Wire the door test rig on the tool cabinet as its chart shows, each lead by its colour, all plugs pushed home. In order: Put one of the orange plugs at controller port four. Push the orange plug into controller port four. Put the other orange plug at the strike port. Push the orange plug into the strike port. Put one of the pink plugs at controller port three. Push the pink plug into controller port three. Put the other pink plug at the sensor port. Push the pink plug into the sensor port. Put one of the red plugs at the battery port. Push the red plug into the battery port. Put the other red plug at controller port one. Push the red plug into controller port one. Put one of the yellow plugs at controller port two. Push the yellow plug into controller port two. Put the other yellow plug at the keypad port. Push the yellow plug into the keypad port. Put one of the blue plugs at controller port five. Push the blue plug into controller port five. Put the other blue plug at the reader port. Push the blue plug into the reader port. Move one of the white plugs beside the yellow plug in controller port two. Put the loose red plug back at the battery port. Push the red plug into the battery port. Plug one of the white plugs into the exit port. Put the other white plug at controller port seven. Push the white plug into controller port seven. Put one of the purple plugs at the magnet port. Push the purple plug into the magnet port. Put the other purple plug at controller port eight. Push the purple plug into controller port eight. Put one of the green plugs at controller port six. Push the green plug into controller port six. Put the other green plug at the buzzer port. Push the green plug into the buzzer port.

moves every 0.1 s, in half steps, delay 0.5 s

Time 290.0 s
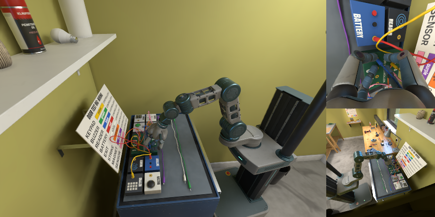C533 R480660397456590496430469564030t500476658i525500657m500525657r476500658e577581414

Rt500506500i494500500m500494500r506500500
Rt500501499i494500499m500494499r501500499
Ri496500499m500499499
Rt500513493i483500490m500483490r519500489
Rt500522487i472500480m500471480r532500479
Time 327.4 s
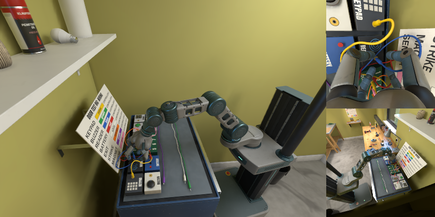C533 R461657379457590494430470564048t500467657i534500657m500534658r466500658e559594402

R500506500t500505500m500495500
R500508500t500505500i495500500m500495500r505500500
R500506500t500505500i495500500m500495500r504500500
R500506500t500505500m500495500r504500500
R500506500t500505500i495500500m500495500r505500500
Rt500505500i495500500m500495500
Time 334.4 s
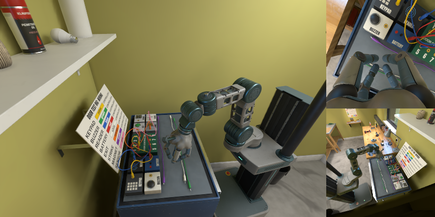C533 R516649366477597490526516595022t500480658i520500658m500521658r481500658e594577404

R505514496
hold
hold
hold
hold
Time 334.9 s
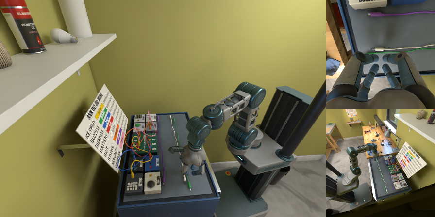C533 R532659357498600500570501571021t500480658i520500658m500520658r481500658e594578395

R487510499
R475522499
R464534498
R464538498
R477532498
R494522500500500500500
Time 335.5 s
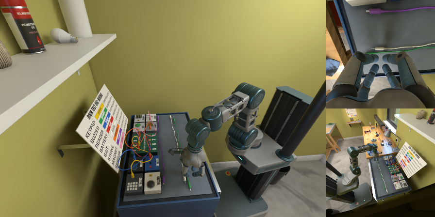C533 R532661357499600500571500570021t500480658i520500658m500520658r481500658e593579394

R504512499
R506506500
hold
Rr499500500
hold
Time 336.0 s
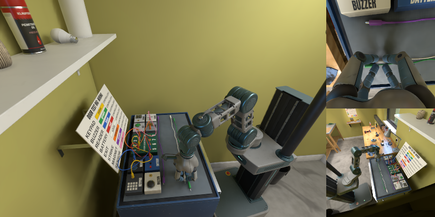C533 R525669356500600500571500570021t500480658i520500658m500520658r481500658e585582391

hold
hold
Rt500506500i494500500m500495500r504500501
R499502498
R499504498t500506500m500495500r504500501
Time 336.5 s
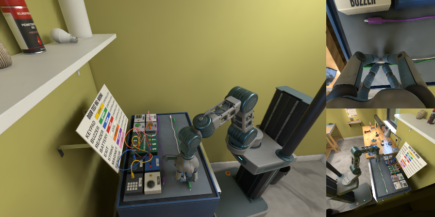C533 R526670356500600500571500570021t500480658i520500658m500520658r481500657e585582391

R500506500t500506500i494500500m500495500r506500500
Rt500504500i494500500m500495500r506500500
Rt500500499i494500499m500500499r506500499
Ri493500499m500500499r508500499
Ri492500498r509500498
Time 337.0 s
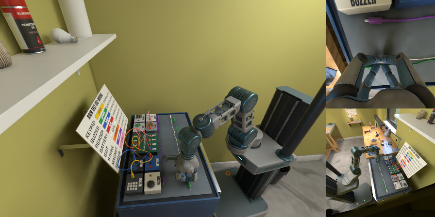C533 R526670356500600500571500570012t500485658i516500658m500516658r484500658e585582391

R501504502i494500498r504500498
R501504502t500506497i488500493m500492496r512500493
R500502500
R500500500
Ri488500494m500491496r512500494
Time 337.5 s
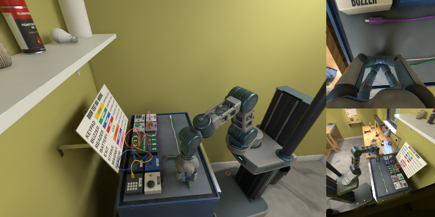C533 R526670356500600500571500571009t500486657i513500659m500514657r487500660e585582390

Rt500507497i487500493m500490495r513500493
Rt500508496i486500492m500488494r514500492
Rt500509496i485500491m500487493r516500491
Ri483500491m500486493r517500491
R500496500t500510495i482500490m500485492r518500490
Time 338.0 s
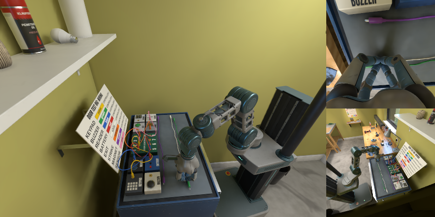C533 R526670356500600500571500570008t500487657i511500659m500514657r488500659e585582390

R500494500t500511494i481500489m500484491r519500489
R500490500t500512494i480500488m500482490r520500488
R501484502i479500487r522500487
R500480500t500513493i478500486m500480489r523500486
R498480501t500514492i477500485m500479488r524500485
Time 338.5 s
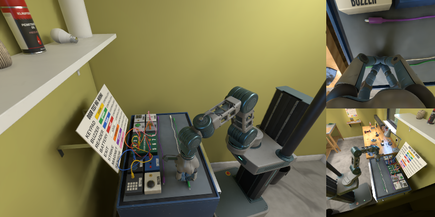C533 R526670356500600500571500570008t500487657i511500659m500514657r488500659e585582390

R500484500t500515492i475500484m500478487r525500484
R500488500t500515491m500477486r526500483
R500492500t500516491i473500483m500476485r527500483
Rt500517490i472500481m500475484r528500481
Ri471500480m500474483r529500480
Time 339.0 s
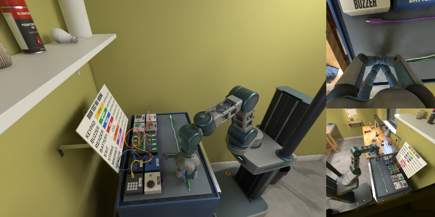C533 R526666356500600500571500570008t500487657i511500659m500514657r488500659e586581391

Rt500518489i470500479m500473482r530500479
Rt500519488i469500478m500472481r531500478
R500498500t500520488i468500477m500471480r532500477
R500494500i467500476m500470479r533500476
R501486502499500502500t500521487i466500475m500469478r534500475
R498470507496494507500t500522486i465500474m500468477r535500474
R494454516492484517500i464500473m500467476r536500473
R487448535491466526500t500523485i464500472m500466475r537500472
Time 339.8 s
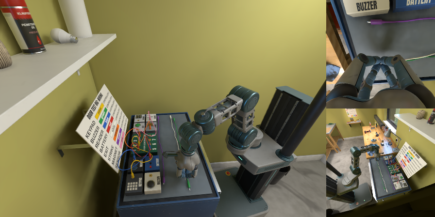C533 R526664356500600500571500570007t500487657i511500659m500514657r488500659e586581391

R478450556495448533500t500524484i463500471m500465474r538500471
R467460574502432537500i462500470m500464473r539500470
R459470584511424539500t500525483i461500468m500463472r540500468
R453476592521424538500
R450478597531426535500t500526482i459500466m500462470r541500466
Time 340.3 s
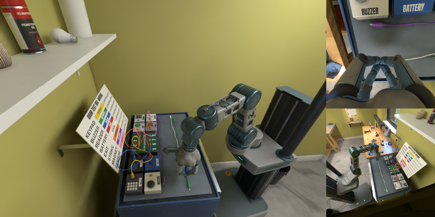C533 R525658357494600497567506574007t500487657i511500659m500514657r488500659e591579395

R449482599536428533500t500527481i458500465m500461469r542500465
R447484600540430532500t500528481i458500464m500460468r543500464
R445484599543432534500t500528480i457500463m500459467r543500463
R443486595543438536500t500529480i456500462m500459466r544500462
R433498581539454541500
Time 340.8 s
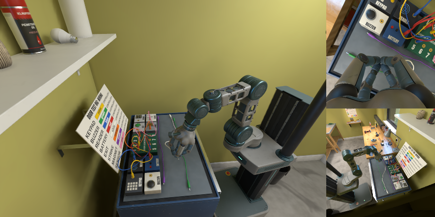C533 R515648376467594488509516598007t500487657i511500659m500513657r488500659e603576410

R423512565530468548500
R412524548520482555500
R413532537510490557500
R437540526505496548500
R463544517501498535500
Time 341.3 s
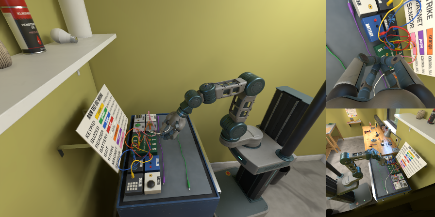C533 R499643402444583492450475583007t500487657i511500659m500513657r488500659e606576420

R491542507501500518500
R507538502500500508500
R512526499
R508516500
hold
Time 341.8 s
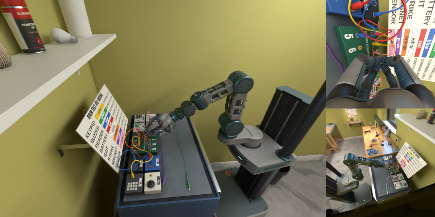C533 R477649415415552492458440568006t500488657i511500659m500513657r488500659e594576424

hold
R500502500
hold
R500500500
hold
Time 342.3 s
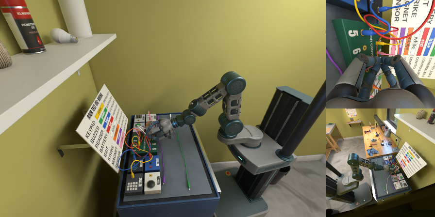C533 R477657416410544492463436568006t500488657i511500659m500513657r488500659e587577424

hold
hold
hold
hold
hold
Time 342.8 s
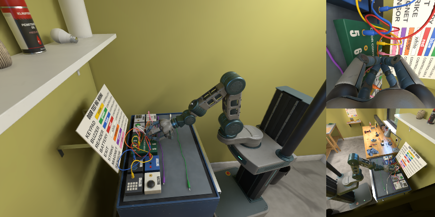C533 R477657416410544492463436568007t500488657i511500659m500513657r488500659e587577424

R501504498
R503510497500498500500
R506512498
R506512500
R504510501
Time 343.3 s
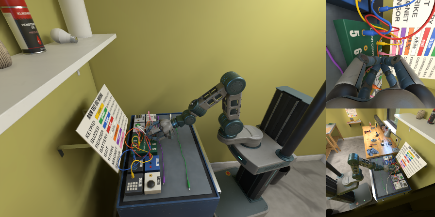C533 R477657416410544492463436568007t500488657i511500659m500513657r488500659e587577424

R504510499
hold
hold
R500502500499500498500
hold
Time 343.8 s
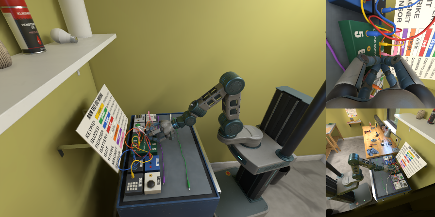C533 R478659416411544492462436567007t500488657i511500659m500513657r488500659e586578424

hold
hold
hold
hold
Rt500499498i463500472m500467476r512500492
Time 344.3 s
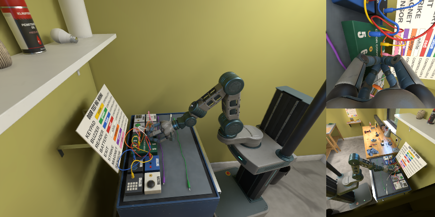C533 R479660416410544491462436567007t500488657i511500659m500513657r488500659e585578424

Rt500489500i471500480m500473482r493500500
Rt500488499
Rt500489501r492500500
Rt500501501r494500501
Rt500506501i475500485m500477486r500500501
R501500502
hold
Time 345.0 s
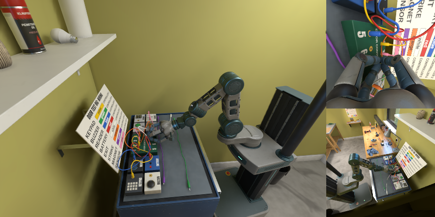C533 R479660416411544491462437567012t500482656i511500659m500513657r487500658e585578424

hold
hold
R502500501
R504498501499500498500
R509498502499500496500
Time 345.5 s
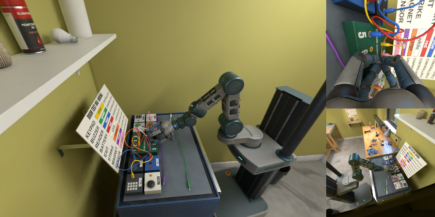C533 R479660416411544491462437567012t500482657i511500659m500513657r482500659e585578424

R513496501501500496500
R513496501501500496500
R513496501501500496500
R511498501501500496500
R509500502501500496500
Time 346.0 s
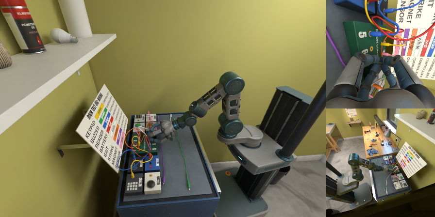C533 R480660416411545491462437568012t500482657i511500659m500513657r483500659e586578424

hold
R502500499t500501500r501500500
Rt500501500r500500499
Rt500500501
hold
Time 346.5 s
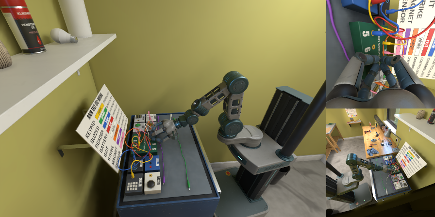C533 R483659416413548492460438567009t500482657i513500660m500510656r483500659e590577425

Rt500499500r499500499
hold
Rt500495499i485500490m500495498r495500499
Ri507500500m500510502
hold
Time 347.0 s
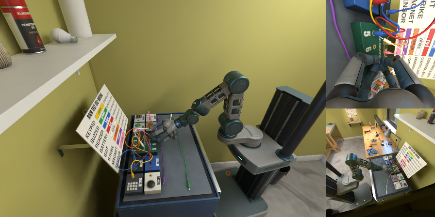C533 R483660416413549492459438567005t500483658i510500659m500506654r483500658e591577425

Ri507500500m500510502
Ri507500500m500510503
Ri507500500m500507502
Ri504500499
hold
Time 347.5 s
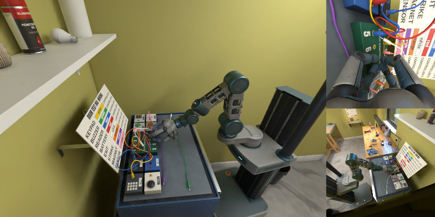C533 R483660416413549492459438567013t500478657i513500658m500510655r479500657e591577425

hold
hold
Rt500498501i503500500m500503500r497500501
hold
Rt500498500r498500500
Rt500499500
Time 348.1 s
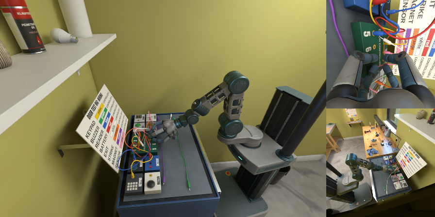C533 R483660416413549492459438567026t500477657i522500658m500522658r478500657e591577425

hold
R502498499
R500496500499500498500
R498494499501500489500
R494494500502500479500
R489492499502500464500
R485492500504500453500
R479496500503500445500
R479500498503500445500
R481504499504500453500
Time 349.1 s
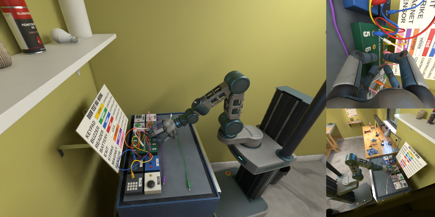C533 R483659416415551492457439567031t500475658i524500658m500525658r476500657e592576424

R487506499503500466500
R494504500503500481500
hold
R502500499500500500500
hold
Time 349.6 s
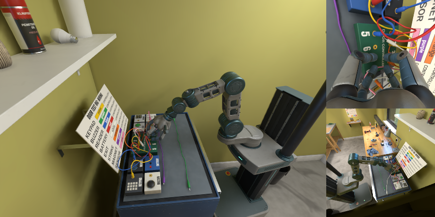C533 R480659416442582494436459565031t500475658i524500658m500525658r476500657e584578424

hold
R504492501t500498500i502500500m500502500r498500500
R509480502t500495500i505500500m500505500r495500500
R517460501
R521442500501502502500
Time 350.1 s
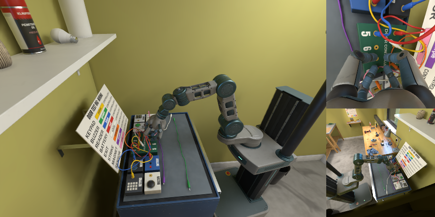C533 R479660416457590496430469564031t500475658i524500658m500525658r476500657e576580423

R522424496499502504500
R520416490499502504500r499500500
R511414480497502505500
R503418466497504505500
R494430448497508503500
